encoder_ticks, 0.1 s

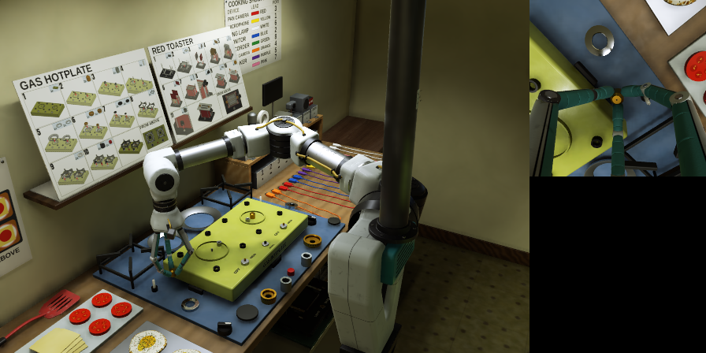R joints 101 22 -101 78 -81 84 -146, 581 -13 89, 0 0 -100, 94 35 0, 13, tips 0 -12 199, 10 6 199, -13 8 199. Torso joints 341. Base. Camera -216 776 914, 48 -76 -44, -85 -53 -1
3196,2301,895,2936,1124,3000,389,13,0,-12,199,10,6,199,-13,8,199,341,0,0,2048

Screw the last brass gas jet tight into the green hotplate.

3214,2408,896,3009,1122,3013,321,0,0,-6,197,2,2,196,-3,2,196,342,0,0,2048
